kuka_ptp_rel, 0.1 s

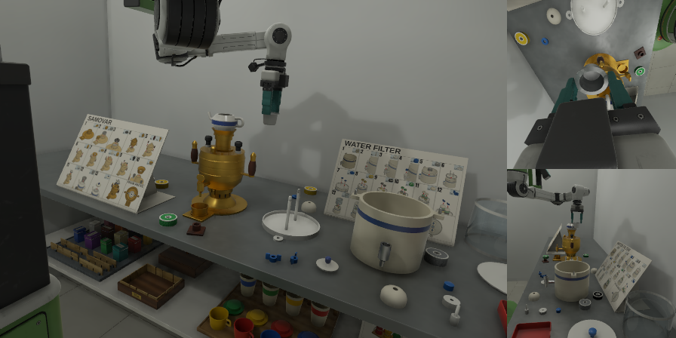R joints -52 83 82 109 -87 -100 33, 745 -16 366, 0 -1 -100, -100 -1 0, 57. Torso joints 511. Base. Camera -214 -447 469, 86 43 -28, 46 -88 9

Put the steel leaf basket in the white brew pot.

PTP_REL {A1 -2.52, A2 -0.43, A3 -2.34, A4 0.27, A5 -0.41, A6 -2.35, A7 2.44}
GRIP(47.9)
SET_torso({t1 -1.0})
